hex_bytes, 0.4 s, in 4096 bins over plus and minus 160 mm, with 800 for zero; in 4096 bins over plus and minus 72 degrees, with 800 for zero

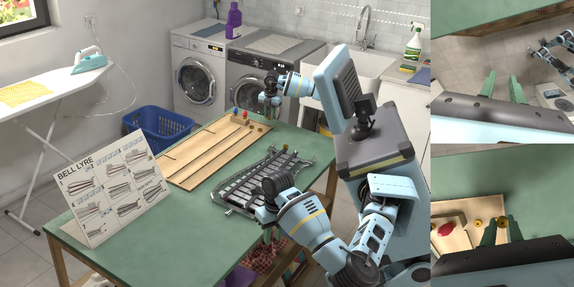R 279 1053 2030, 1 100 1, 87 0 -49, 25. L 177 947 1018, -1 100 1, 89 0 46, 29. Base. Camera 1145, 0 51 86, 100 0 0

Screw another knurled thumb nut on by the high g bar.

4D9B277A37FB7FA398D8B800800800800800800BC4800800800
